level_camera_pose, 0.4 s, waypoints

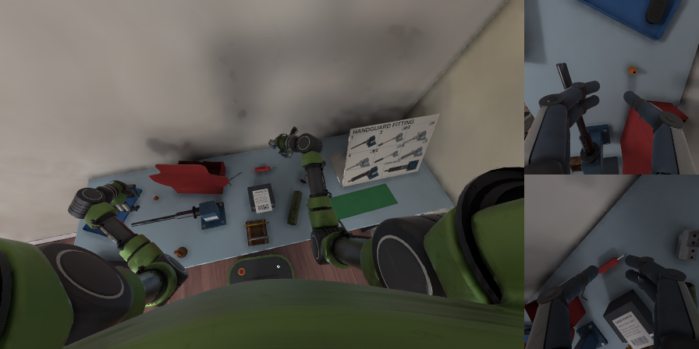R 83 761 534, -12 92 37, 88 27 -38, 37, tips 0 -27 145, 12 27 147, -12 27 147. L -548 799 291, 1 100 7, -4 -7 100, 34, tips 0 26 146, 12 -25 147, -12 -25 147. Base. Camera 961, 0 88 47, 100 0 0
R521690383488592537588527462037t500500500i500500500m500500500 L363700323501600507496493600034t500500500i500500500m500500500 B500500500

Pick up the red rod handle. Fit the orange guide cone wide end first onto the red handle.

L363699322501600507496493600034t500501500 B563505499
